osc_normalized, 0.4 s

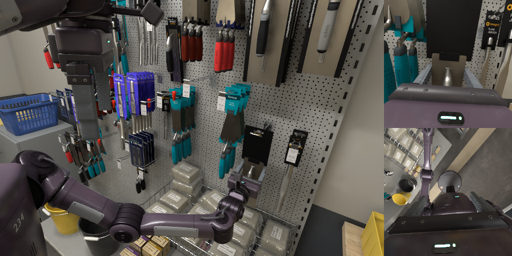R 308 16 538, 0 0 -100, 0 -100 0, 110. L 786 314 197, 68 69 25, 71 -70 0, 76. Camera 378 -315 657, 22 89 -40, 98 -21 5

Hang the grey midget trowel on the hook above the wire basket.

[0.001, 0.002, 0.000, 0.000, 0.000, 0.000, -1.00, 0.125, 0.114, -0.017, 0.000, 0.000, 0.000, -0.20]
